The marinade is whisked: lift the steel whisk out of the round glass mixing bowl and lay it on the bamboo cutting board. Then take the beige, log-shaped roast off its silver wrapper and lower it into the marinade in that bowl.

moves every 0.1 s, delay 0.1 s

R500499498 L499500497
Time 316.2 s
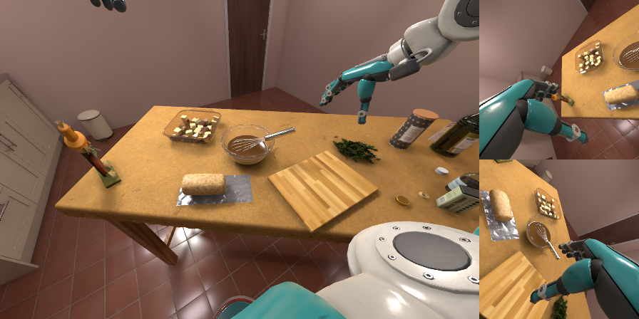C546 R546540314500600500448500586063t510492581i514569582m503570583r492570580l481569568e579514253 L469504303500600500551500414063t510508581i514431582m503430583r492430580l481431568e461497245

R500499499
R501499503502500500500
R503498510504501500500e502508510
R505496519507503500500e503514517
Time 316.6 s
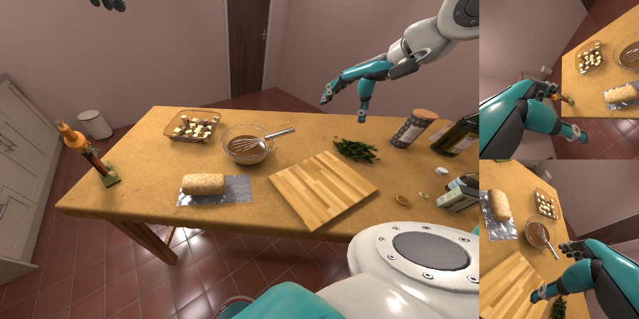C546 R546539316500600501449499586063t510492581i514569582m503570583r492570580l481569568e579514253 L469504303500600500551500414063t510508581i514431582m503430583r492430580l481431568e461498245

R507496528509504501500e503518523
R509496535510506501500e501521528
R510498540511508502500e498525532
R510500544511510502500e494529536
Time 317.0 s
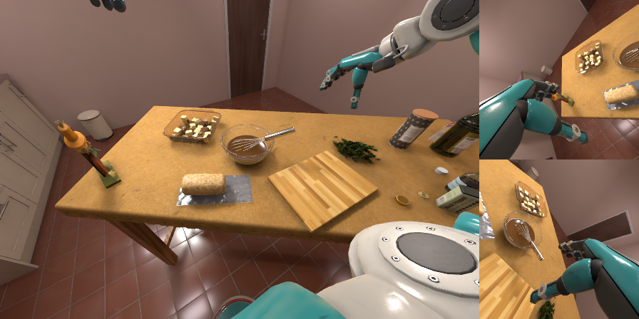C546 R549538329499599514455487588063t510492581i514569582m503570583r492570580l481569568e580521262 L469504303500600500551500414063t510508581i514431582m503430583r492430580l481431568e461498245

R508504546509512503500e488530539
R505509546507514503500
R501515545504516503500e476530540
R496519542502516503500e470527539 Le501500501
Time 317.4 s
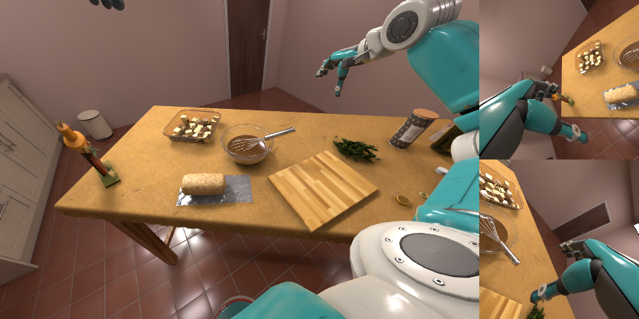C546 R551538350498597525474475593063t510492581i514569582m503570583r492570580l481569568e573532279 L468500300500600500552500415063t510508581i514431582m503430583r492430580l481431568e460494242

R489523537499515502500e465523535
R483526530497514500500e462520531
R479527523495512499500e461516526
R477525517494510498500e462511520
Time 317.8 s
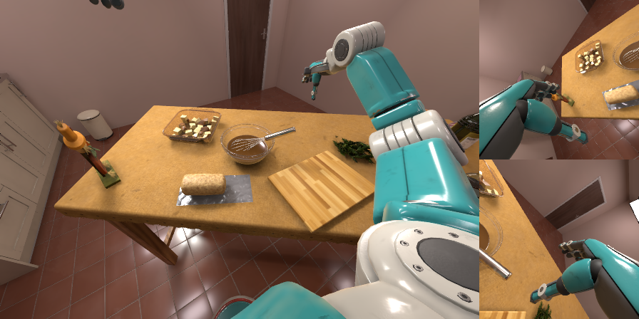C546 R547548363501597522492478597063t510492581i514569582m503570583r492570580l481569568e562539289 L468500300500600500552500415063t510508581i514431582m503430583r492430580l481431568e461494242

R477522511494508497500e464508516 L500501496
R479518506495506497500e469505512
R483513502496504497500e476503508
R489508500e483502505
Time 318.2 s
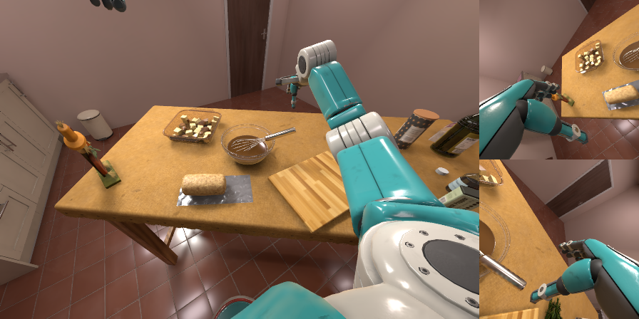C546 R539560370507599514503486599063t510492581i514569582m503570583r492570580l481569568e550546297 L469504303500600500551500414063t510508581i514431582m503430583r492430580l481431568e461497244

R494504498499501499500e490500503
hold
hold
hold
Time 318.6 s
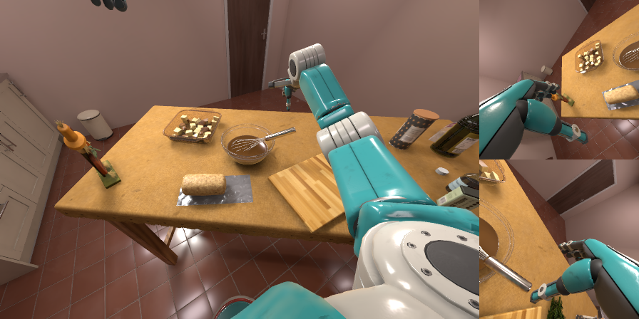C546 R537562370508599512504488599063t510492581i514569582m503570583r492570580l481569568e546547299 L469504303500600500551500414063t510508581i514431582m503430583r492430580l481431568e461497244

hold
hold
R500499496
R499498494
R499498494
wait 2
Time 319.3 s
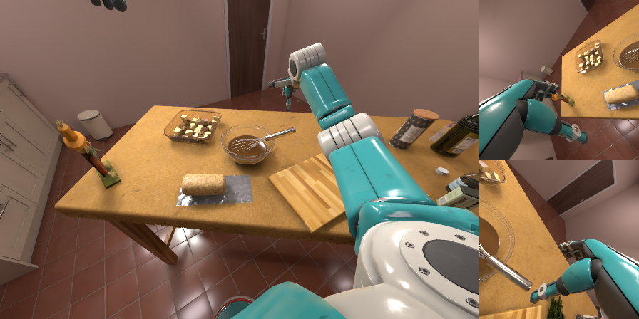C546 R537562370508599512504488599063t510492581i514569582m503570583r492570580l481569568e547547298 L469504303500600500551500414063t510508581i514431582m503430583r492430580l481431568e461497244

hold
R499503497e496504501 L499504497e501509506
R500510497e494513502 L499511497e499519509
R500518497e494521502 L499520497e496528510
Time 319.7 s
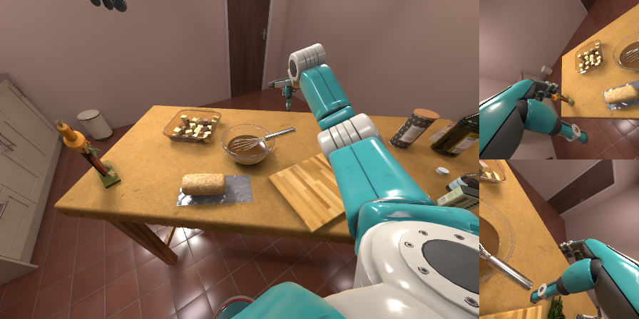C546 R536559368508599512503488599063t510492581i514569582m503570583r492570580l481569568e546544296 L468501300500600500552500415063t510508581i514431582m503430583r492430580l481431568e461494242

R500525497e494526501 L499526497e493532510
R499525497e495526501 L499527497e493532510
R499522497e495524501 L500524496e497530509
R500519496e495522502 L500521496e502528507
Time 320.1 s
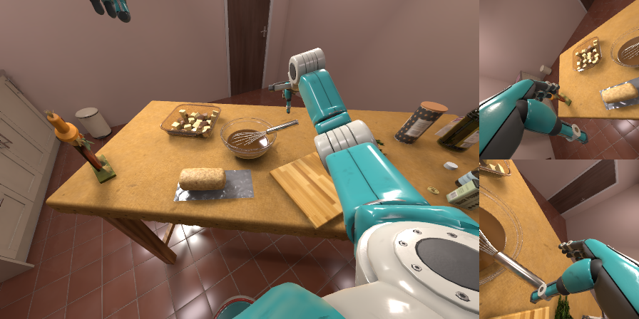C546 R537565370508599512504488599063t510492581i514569582m503570583r492570580l481569568e545551298 L469507303500600500551500414063t510508581i514431582m503430583r492430580l481431568e458502249

R500519496e495522502 L500521496e504528507
R500518497e494521502 L500519496e506527506
R500513497e493517503 L500513497e512522504
Re494509503 L499506497e511512503
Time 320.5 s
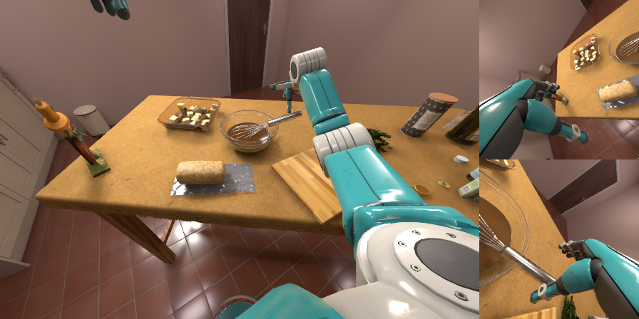C545 R536564372508599512502488599063t510492581i514569582m503570583r492570580l481569568e545551302 L470506304500600500553500415063t510508581i514431582m503430583r492430580l481431568e460504252

hold
hold
hold
hold
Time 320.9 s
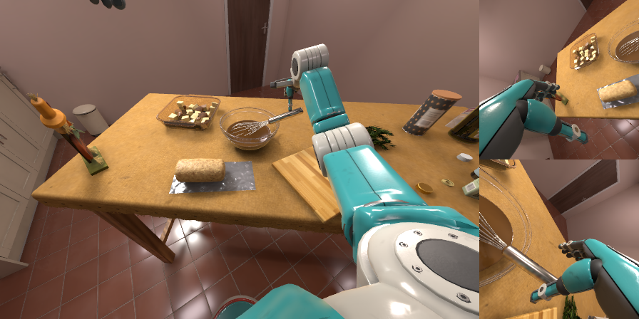C546 R538559371508599512504488599063t510492581i514569582m503570583r492570580l481569568e544548300 L470501304500600500552500414063t510508581i514431582m503430583r492430580l481431568e461501252

R500509499t500502501i500498501m500498500r500498500l500498501
R500519500t500512501i500488501m500488500r500488500l500491504 L500501497
R501525500t500508501i500492501m500499500r500494500l500496502
R501526500t500514502i500494501m500497500r500495500l500496502
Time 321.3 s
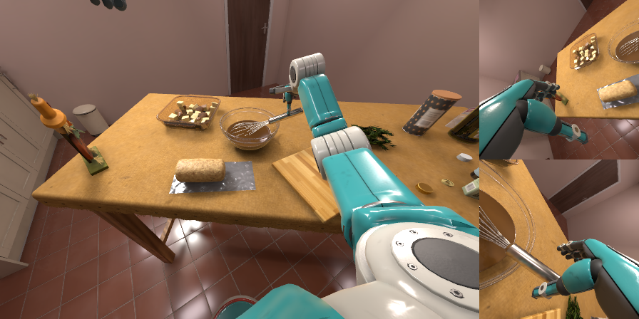C545 R535562371508599512504488599053t510499583i514562584m503563583r492563581l481563570e541548300 L467499304500600500552500414063t510508581i514431582m503430583r492430580l481431568e459499252

R501524500t500501499i500500499m500495499r500496500l500497501
R500519500t500500499i500499499m500495500
R500511498t500497499m500495500
Rt500507500i500496500m500496500
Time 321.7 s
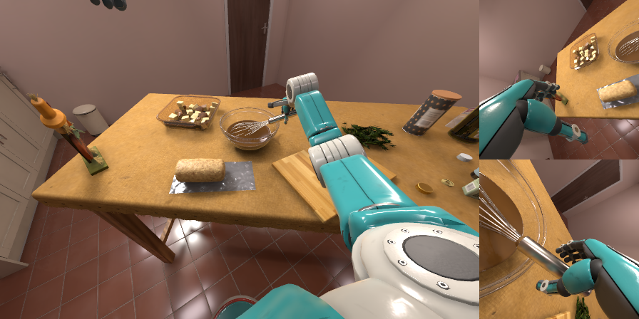C545 R539578373508599512503488599046t510504582i514559583m503560583r492558580l481560572e545558299 L471506303500600500552500415063t510508581i514431582m503430583r492430580l481431568e462506252

Rt502527495i500486499m500491499
Rt500509500i500494500m500497500
Rt500492500i500504500m500502500l501499501
Rt499484501
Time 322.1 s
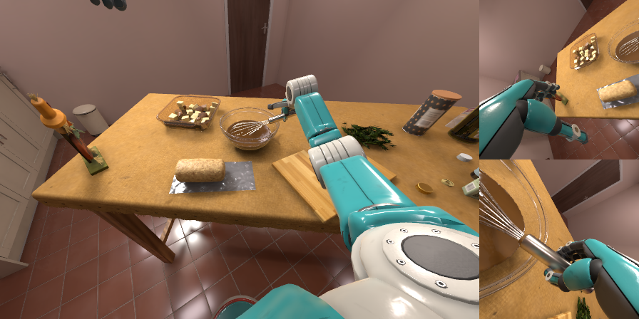C545 R539579373508599512503488599024t511518582i514551583m503554582r492558580l481560572e545559299 L471506303500600500552500415063t510508581i514431582m503430583r492430580l481431568e462506252

Rl500499500
hold
Rl500501500
R500499497t500505500i500496500m500495500r500496500l500498500
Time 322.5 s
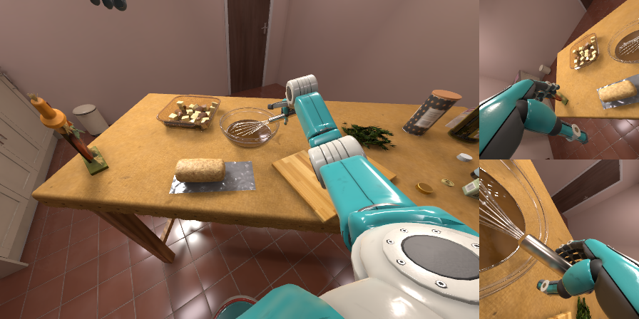C545 R539579373508599512503488599043t510505582i514558583m503557582r492558580l482558572e545559299 L471506303500600500552500415063t510508581i514431582m503430583r492430580l481431568e463506252

Ri500495500r500495500l500494500
Rt500505500i500495500m500495500r500495500l500495500
Rt500505500i500495500m500495500r500495500l500495500
Rt500504500i500495500m500495500r500495500l500495500
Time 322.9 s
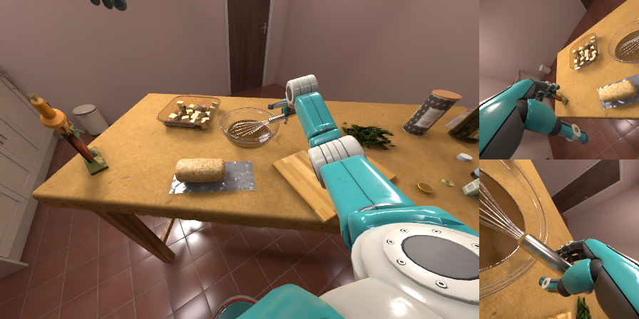C545 R539579373508599512503488599033t510509582i514553583m503552582r492553580l482553572e545559299 L471506303500600500552500415063t510508581i514431582m503430583r492430580l481431568e462506252

Rt500504500i500495500m500496500r500495500l500495500
Rt500504500i500495500m500496500r500495500l500495500
Rt500504500i500495500m500496500r500495500l500495500
Rt500504500i500495500m500496500r500495500l500495500
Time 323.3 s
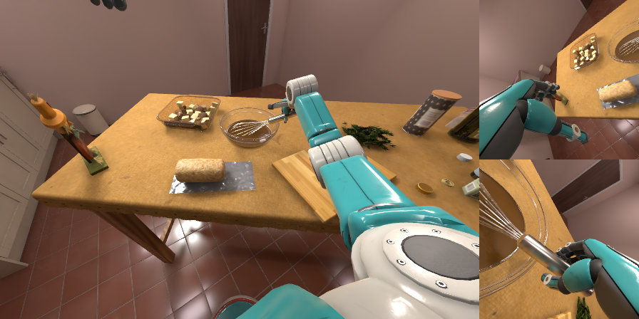C545 R539579373508599512503488599022t510514582i514546583m503546582r492546580l482547572e545559299 L471506303500600500552500415063t510508581i514431582m503430583r492430580l481431568e462506252

Rt500505500i500494500m500496500r500494500l500495500
Rt500505500i500494500m500496500r500494500l500495500
Rt500499500i500499500m500496501r500494500l500495500
Rt500500499m500495500r500494500l500499500
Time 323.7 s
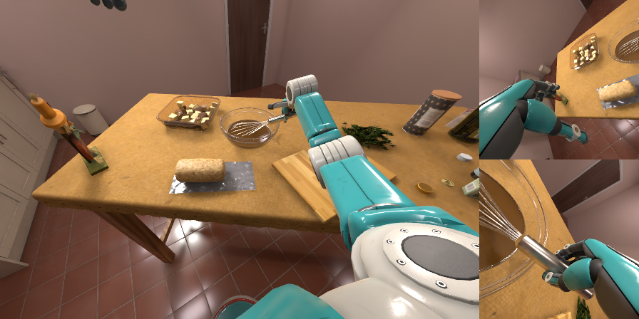C545 R539579373508599512503488599016t510516583i514542584m503541583r492539581l481541572e545559299 L471506303500600500552500415063t510508581i514431582m503430583r492430580l481431568e462506252

Ri500501499m500495500r500494500
Rm500494499
Rt501509499i500495499m500498499r500498499l501499500
Rt502522493i499488496m500496497
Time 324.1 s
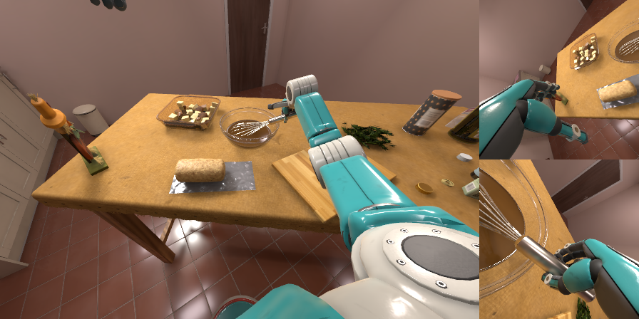C545 R539579373508599512503488599015t510514582i514543583m503536583r492534581l481541572e545559299 L471506303500600500552500415063t510508581i514431582m503430583r492430580l481431568e462506252

Rt504532485i499483493m501494496r500499499l500498499
R500498497t504528484i499482491m501493496r501496498l500498499
R502492497501499504500t502518490i499485493m500494498l500496499
R505485496502499508500t501513493i499484492m500495498l501497499
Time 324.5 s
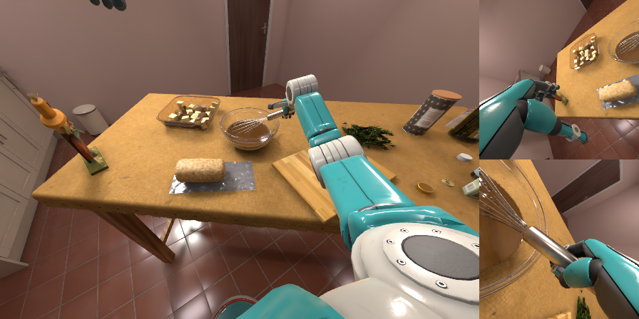C545 R539578373508599512503488599000t511532577i514535581m504532580r492531579l482538571e545558299 L471506303500600500552500415063t510508581i514431582m503430583r492430580l481431568e462506252

R508481496503499513500i498483491m500495498
R511479495503499517500t502516492i498482491m500495498
R512479495503499518500t502516491
R511481496503499518500t502518490
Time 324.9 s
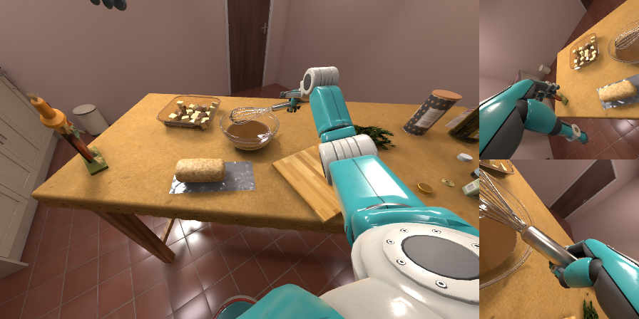C545 R543571372488598515504485599000t511530579i514534581m504529580r493530578l483536571e549557298 L471505303500600500552500415063t510508581i514431582m503430583r492430580l481431568e462506252

R508486496503500514500t501519489l500500501
R505490496502500510500i498483490
R503494496501500506500
Rl500498499
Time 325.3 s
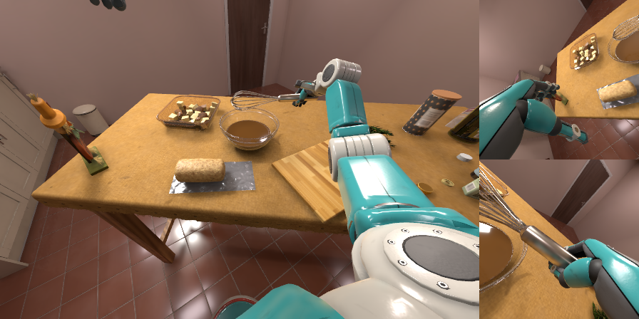C545 R545566372470594518507483598000t511530579i514533582m504528580r493530578l483536572e551555298 L471506303500600500552500415063t510508581i514431582m503430583r492430580l481431568e462506252

hold
R499499497
hold
Rt501519490
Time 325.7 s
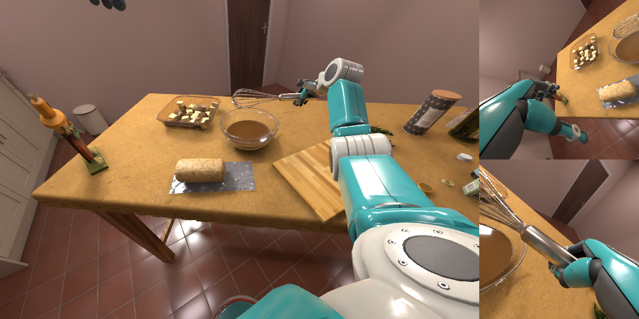C545 R545566372469593518507483598000t511530579i514534582m504528580r493530578l482534571e552555298 L471506303500600500552500415063t510508581i514431582m503430583r492430580l481431568e462506252

R503499493i498482489
R511500486499500502500m499496498
R521502476498500503500
R530503468496499504500
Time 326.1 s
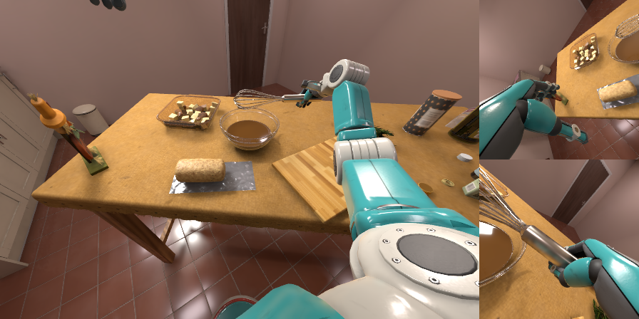C545 R549566369467593517507484598000t511530579i514533582m504528580r493530578l482534571e554556297 L471506303500600500552500415063t510508581i514431582m503430583r492430580l481431568e462506252

R535503463496499505500t501519489
R537502461496500506500l501500500
R538502460495500505500
R537504460495499505500i498482489
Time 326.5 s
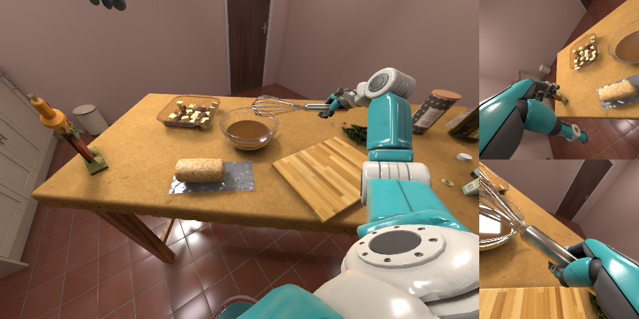C545 R563567355461591512507490599000t511530579i514533582m504528580r493530578l483535571e564561288 L471505303500600500552500415063t510508581i514431582m503430583r492430580l481431568e462506252

R536507462495499505500
R535512464496500505500l499501501
R532518466496500504500
R528526470497500503500l499500500
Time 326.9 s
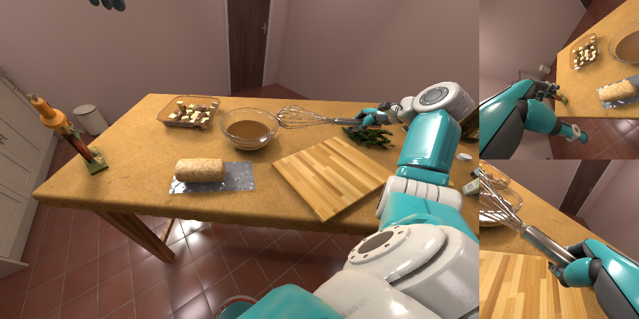C545 R579571340455589506507497600000t511530579i514533581m504528580r493530578l483535571e570564281 L471506304500600500552500415063t510508581i514431582m503430583r492430580l481431568e462506252

R522533476498500502500t500519490l501498499
R516539482
R511539486i498481489
R508536490i498481488
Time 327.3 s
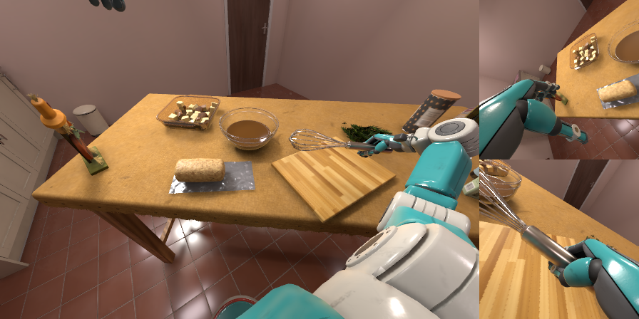C545 R588581330452588505508499600000t511530580i514533582m504528580r493530578l483534571e571564273 L471501303500600500551500414063t510508581i514431582m503430583r492430580l481431568e462502251

R505530493t500519489m500496497l499500500
R502523495
R500515497
R499507497
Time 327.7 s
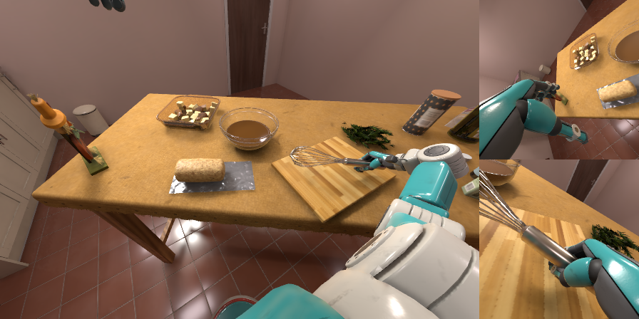C545 R590593328453588504508500600000t510530579i514533581m503527579r493530578l482534571e570567271 L471501303500600500551500414063t510508581i514431582m503430583r492430580l481431568e462502251

hold
R499498498
hold
Rt502518490l500499500
